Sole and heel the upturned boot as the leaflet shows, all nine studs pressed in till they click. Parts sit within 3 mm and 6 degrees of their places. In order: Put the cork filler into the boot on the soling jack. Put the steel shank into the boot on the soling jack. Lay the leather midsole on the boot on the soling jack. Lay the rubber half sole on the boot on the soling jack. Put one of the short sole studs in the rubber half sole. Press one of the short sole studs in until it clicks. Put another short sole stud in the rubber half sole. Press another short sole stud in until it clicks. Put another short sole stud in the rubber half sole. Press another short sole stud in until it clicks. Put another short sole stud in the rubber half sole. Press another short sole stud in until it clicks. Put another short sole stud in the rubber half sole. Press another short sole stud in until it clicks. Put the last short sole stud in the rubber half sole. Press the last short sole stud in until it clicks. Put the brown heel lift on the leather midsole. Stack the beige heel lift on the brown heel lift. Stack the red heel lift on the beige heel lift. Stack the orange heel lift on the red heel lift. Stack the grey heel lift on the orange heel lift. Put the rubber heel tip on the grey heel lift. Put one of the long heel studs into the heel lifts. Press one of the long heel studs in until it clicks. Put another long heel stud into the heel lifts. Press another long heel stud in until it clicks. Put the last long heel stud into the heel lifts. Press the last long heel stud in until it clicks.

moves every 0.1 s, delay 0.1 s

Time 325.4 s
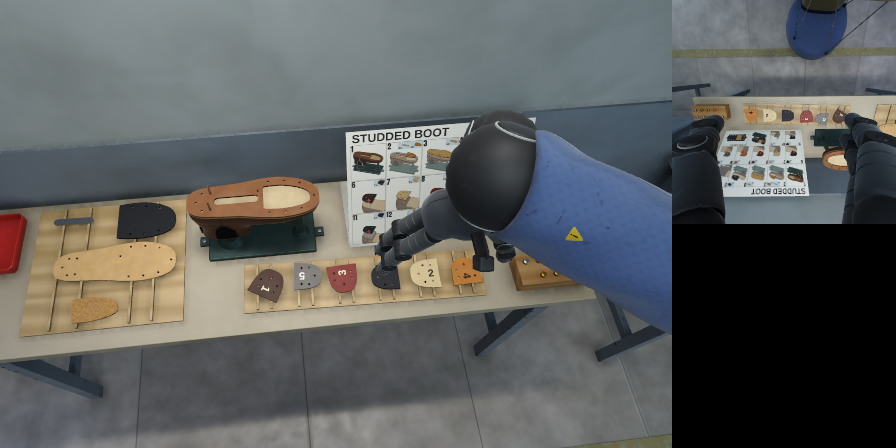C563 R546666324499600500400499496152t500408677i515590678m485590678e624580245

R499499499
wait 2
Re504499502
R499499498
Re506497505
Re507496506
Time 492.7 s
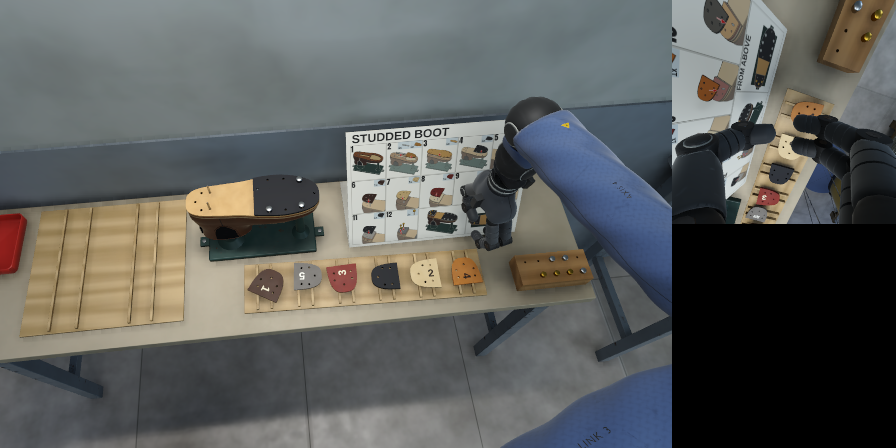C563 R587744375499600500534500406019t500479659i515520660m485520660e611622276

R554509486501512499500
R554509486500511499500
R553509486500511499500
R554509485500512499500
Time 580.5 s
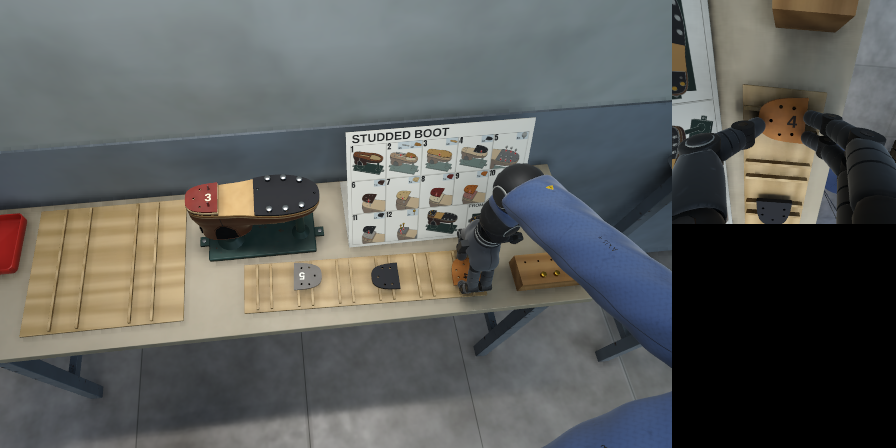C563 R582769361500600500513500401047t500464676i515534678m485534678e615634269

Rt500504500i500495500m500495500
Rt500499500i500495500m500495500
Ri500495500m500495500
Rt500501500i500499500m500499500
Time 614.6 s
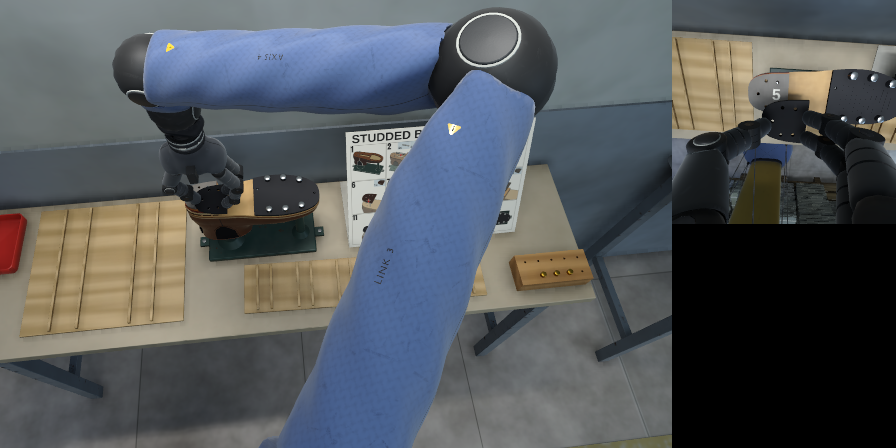C563 R442709374500600500599500512039t500471676i515533678m485533678e541588337

R483507513
R493509504
R500506499501500501500
R500501498
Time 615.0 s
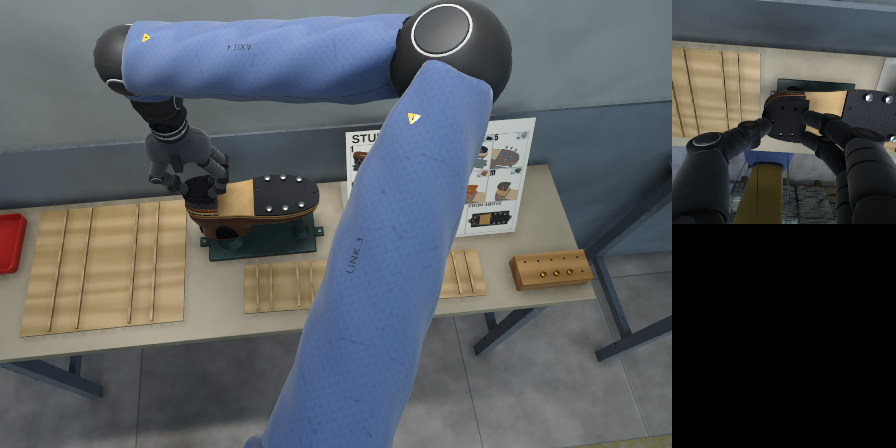C563 R436712380500600500599500513039t500471676i515533678m485533678e532590341

hold
hold
R498501500501499499500
R498503500
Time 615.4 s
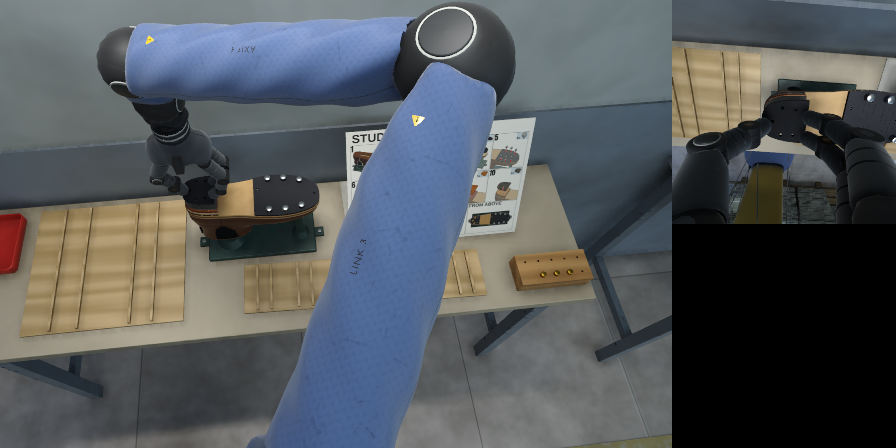C563 R435712380499600501599501513039t500471676i515533678m485533678e532591341

R498505499
R499506499501501499500
R499506499
R499504498500500500500
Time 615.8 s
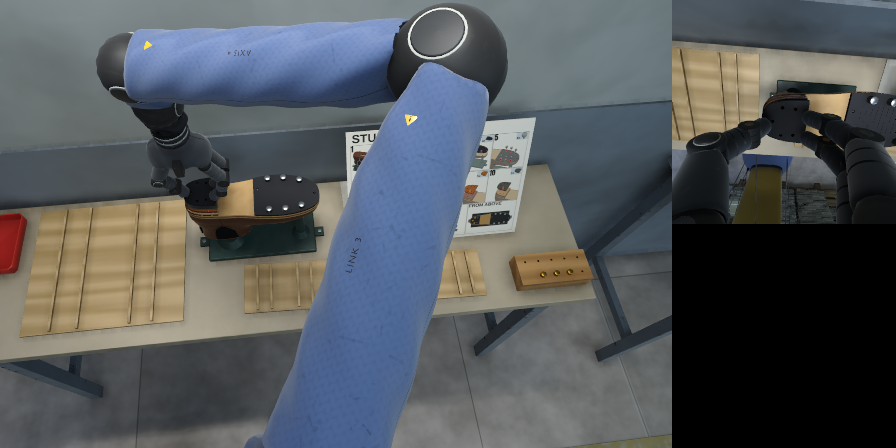C563 R435715380501600502599499513039t500471676i515533678m485533678e531592342

hold
R499499499
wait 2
Ri500495499
Rt500503499i500497500m500497500
R499498499t500497500i500499500m500500501
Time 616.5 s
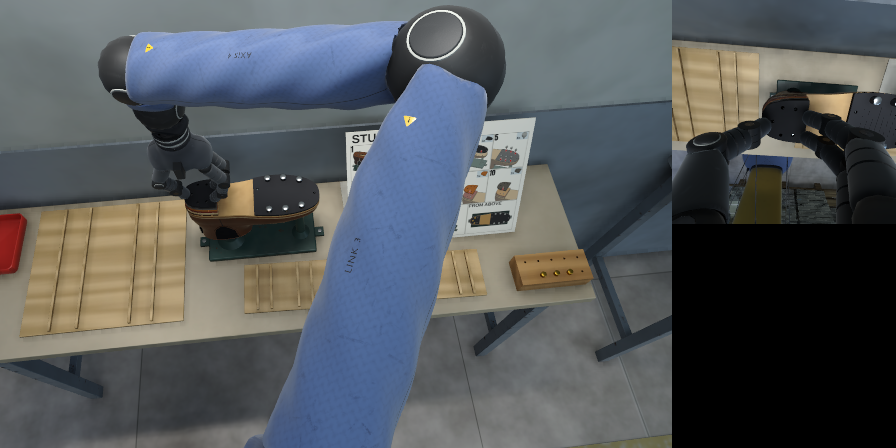C563 R435716380500600502599499513039t500472676i515533678m485533678e531593342

Rt500492500i500502500m500502500
Rt500491500
Rt500494500m500503500
Rm500501500
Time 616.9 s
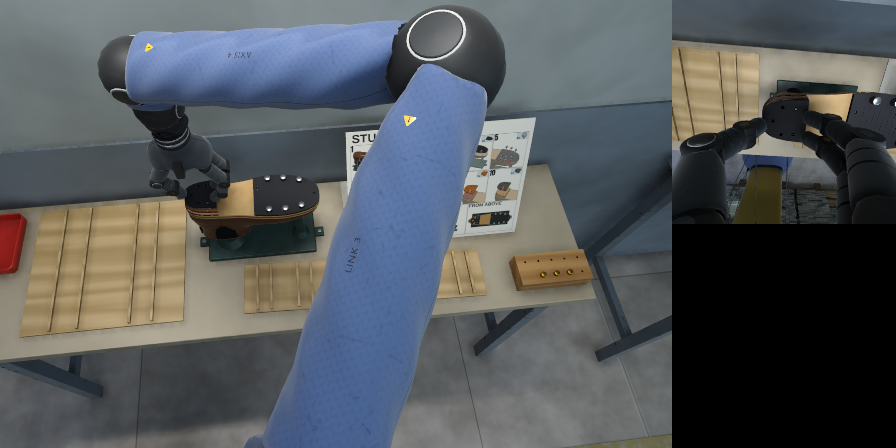C563 R435716380500600502599499513048t500464676i515535678m485534678e531593342

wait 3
R499497499
R499492499
R499488498
R499486498
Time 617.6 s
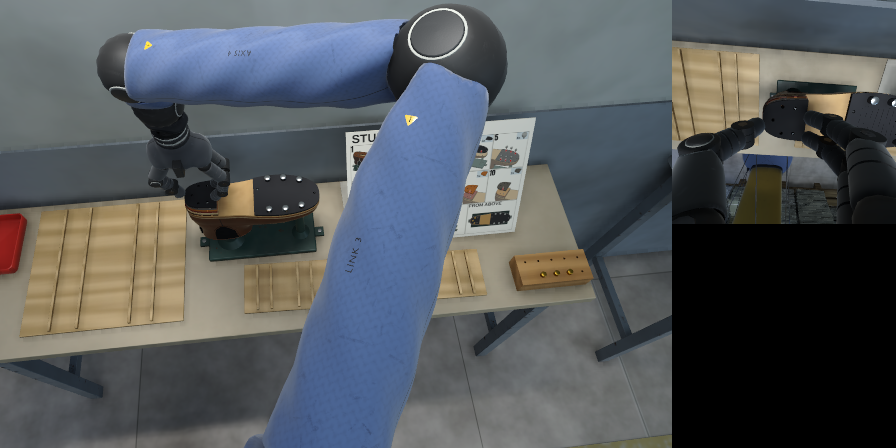C563 R435714380500600502599499513050t500463676i515535678m485535678e531592342

R499486499
R499491499
hold
hold
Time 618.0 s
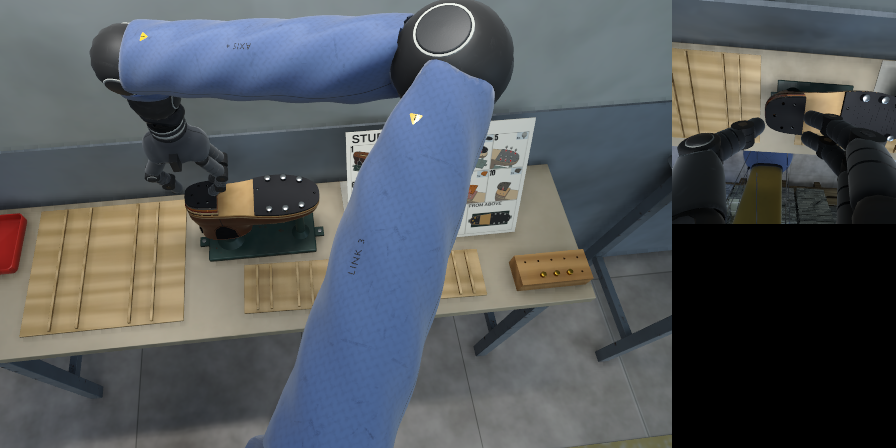C563 R435710380500600502599499513050t500463676i515535678m485535678e531589341

hold
Rm500501500
Rt500492503i500508503m500508503
Rt500477506i500525505m500522504
Rt500457503i500544503m500541503
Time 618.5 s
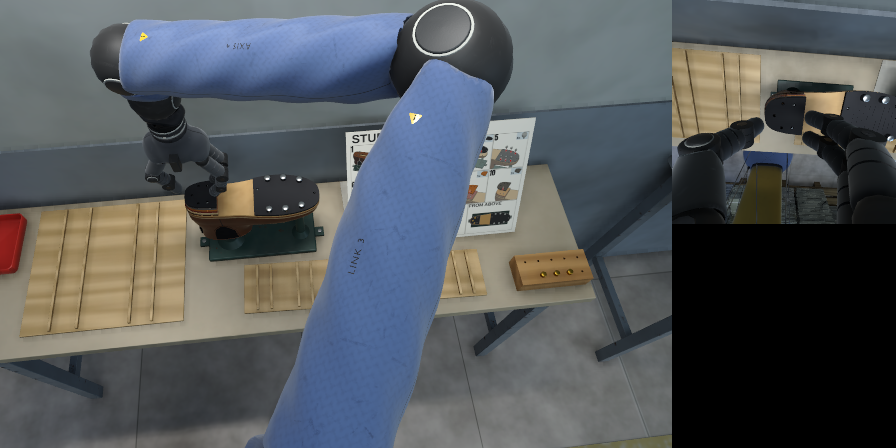C563 R435710380500600502599499513057t500459678i515539679m485539680e531590341

Rt500455498i500544498m500542499
Rt500467495i500529496m500530497
Ri500516496m500519496
Rt500493497
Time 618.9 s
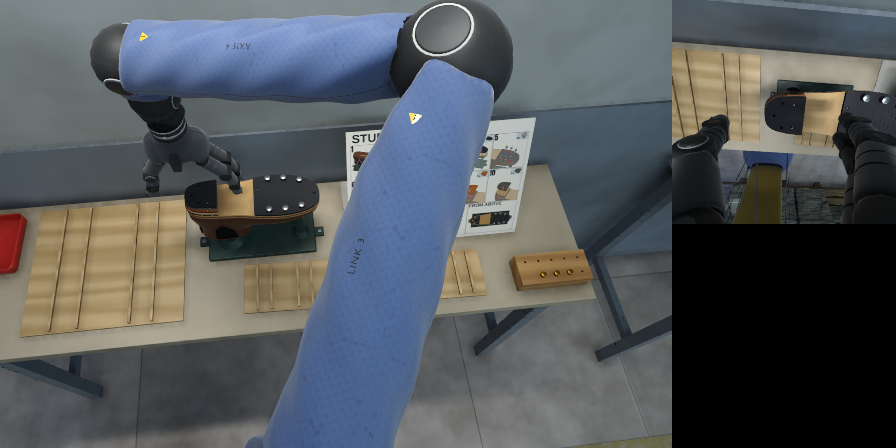C563 R435710380500600502599499513150t500412678i515585680m485583680e531590341

Rt500497499
R500498499t500503499i500497499m500497499
R504498498500501500500t500512500i500489499m500488499
R509499497500502500500t500512500
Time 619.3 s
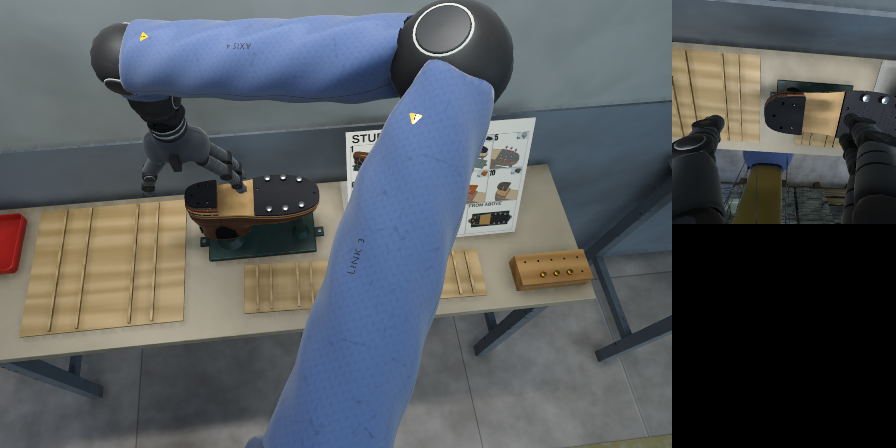C563 R436710380500600502599499513152t500410677i515587679m485587679e531590341

R517500496500503500500t500511499i500489499m500490499e515500494
R525500496500505500500t500508500i500488500m500489500
R533500494500506500500t500507500i500488500m500488500
R538501493500507500500t500506500i500487500m500488500
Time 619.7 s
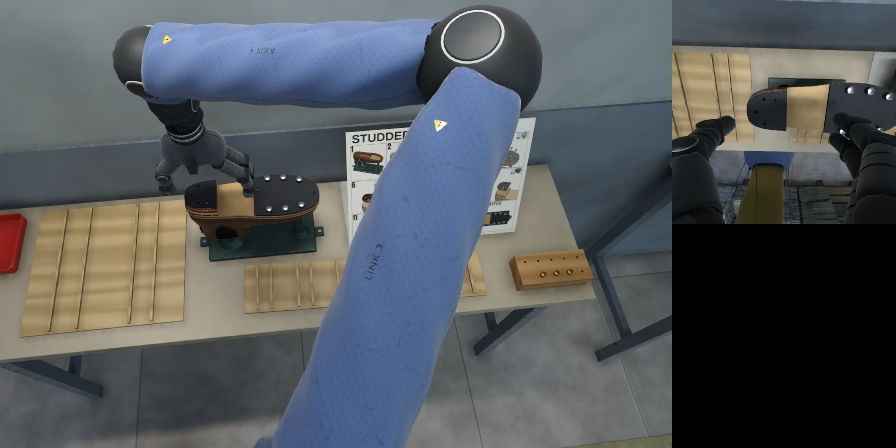C563 R444711379500600502600500507125t500425677i515572678m485572678e538589338

R542501493500508500500t500506500i500488500m500488500
R544501493500508500500t500507500i500488500m500488500
R545501493500508500500t500508500i500487500m500488500e537505479
R546501493500508499500t500509500i500488500m500488500
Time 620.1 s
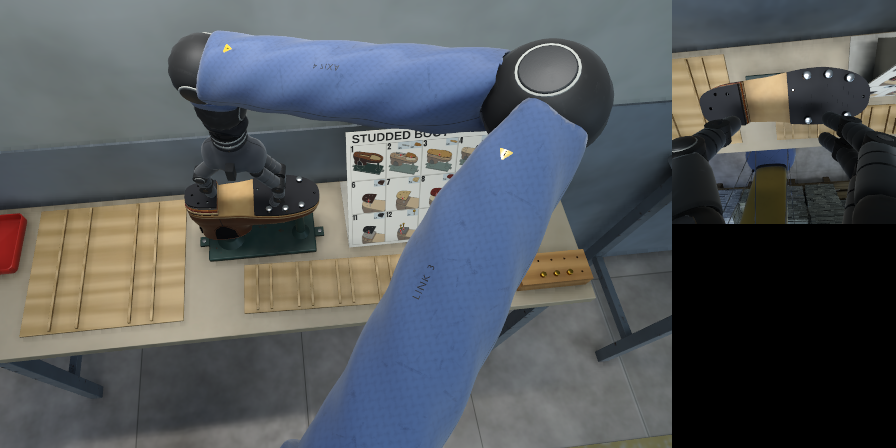C563 R463712376500600502600500496103t500432677i515557678m485558678e554592331

R544501493500508499500t500509500i500488495m500488496
R545501493499508500500t500509500i500488490m500488491
R546501493499508500500t500509500i500487483m500487486
R547501493500509499500t500509500i500488487m500488486e534508473
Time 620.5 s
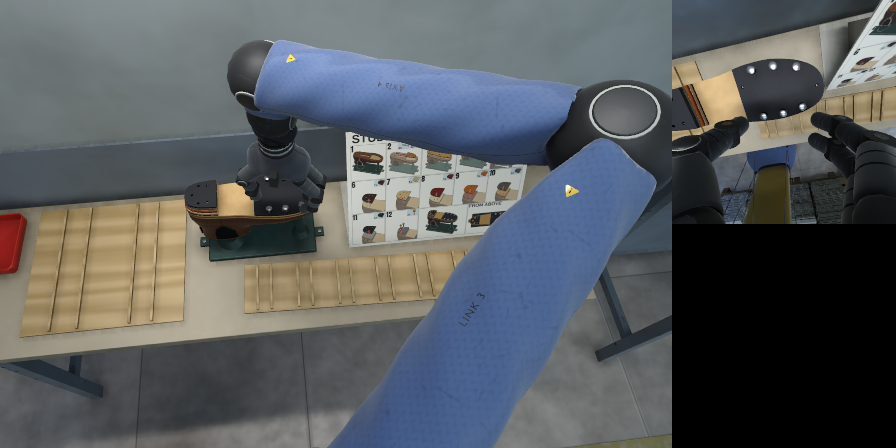C563 R482713374500600501599501484076t500443677i515541671m485542672e570595321

R545502493500508499500t500511495i500489492m500489490e532508473
R544501493500508500500t500512490i500490497m500490495e530510473
R544502493500508500500t500512485i500489499m500491498e530511472
R545503492500508499500t500512486i500494500m500495500
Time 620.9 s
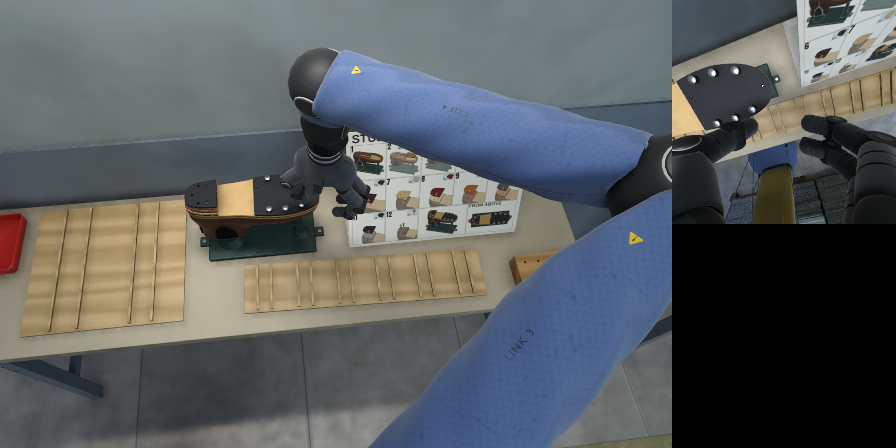C563 R502714372499600501596501472049t500457670i515528660m485529660e584598309

R546505492500509499500t500510491i500495500m500495500
R545505493500509499500t500508496i500497500m500495500
R544506493500508499500t500506499i500497500
R544507493500508499500t500505500e521513473
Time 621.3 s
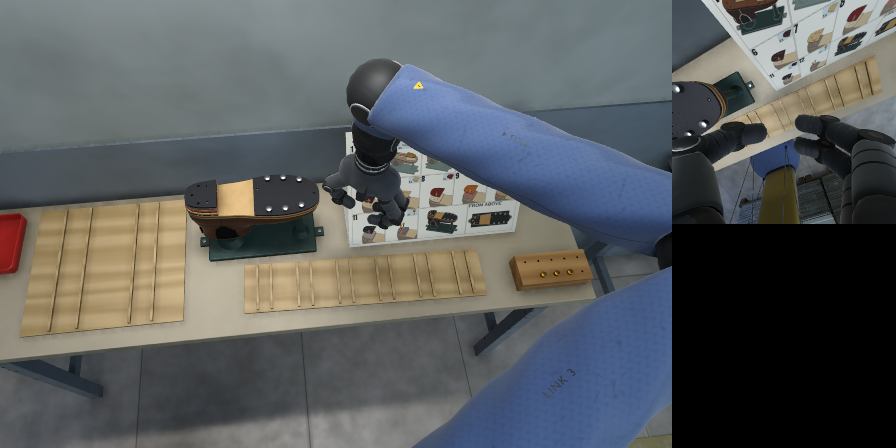C563 R522716369500600501592501460030t500469658i515521660m485522660e596604297

R544509493500509500500t500508500e520513472
R543510493500509500500t500506500
R544512493500508499500t500505500
R544513493500508499500t500500499i500499499m500498500
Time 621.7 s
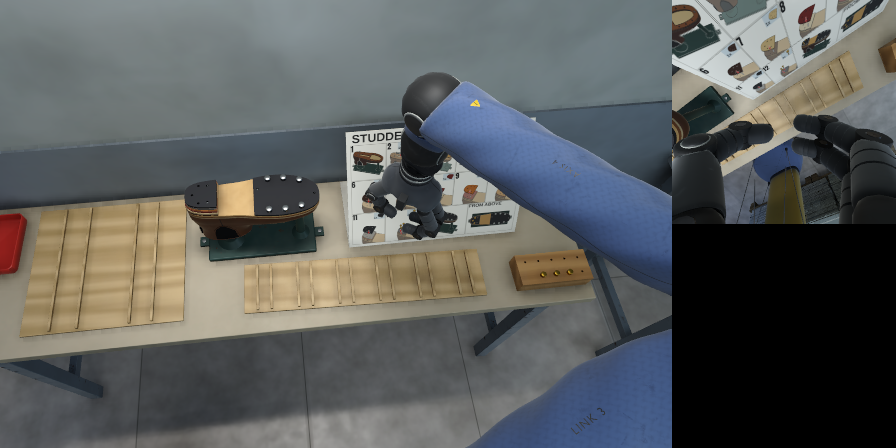C563 R541721367499600501586501449021t500477659i515520660m485520660e605610284

R543515493500508499500t500501500i500500499m500500501
R542515492500508499500t500501500i500501500e513513477
R542516493500508499500i500500501
R541515493500508500500
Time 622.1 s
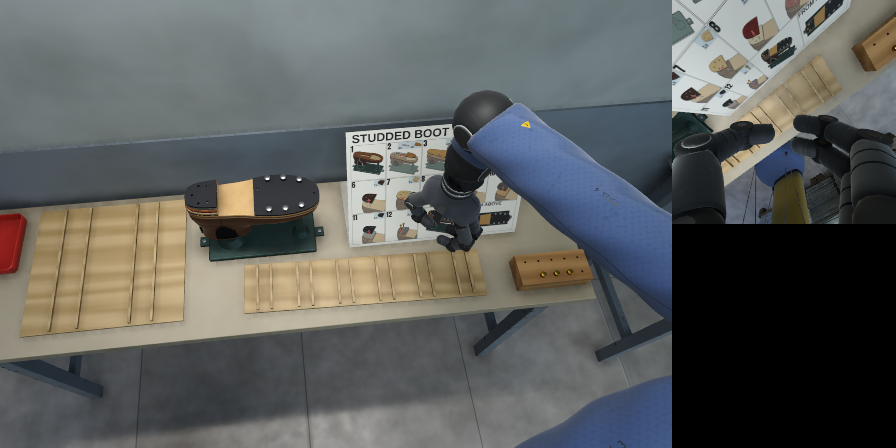C563 R560728365500600501580501439020t500478658i515520660m485520660e612617274

R541516493500509500500
R541516493500509499500
R542517493500508499500
R541516494501508499500
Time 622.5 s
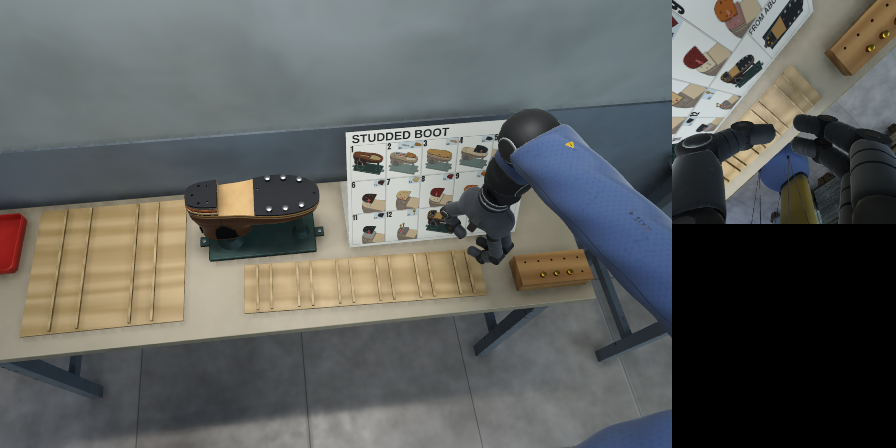C563 R578735363499600500571500430019t500478658i515520660m485520661e616623265

R542517493501508499500e505509486
R542516493500508499500e504506489
R542516493500509499500e503507491
R542517493500509499500e503508492
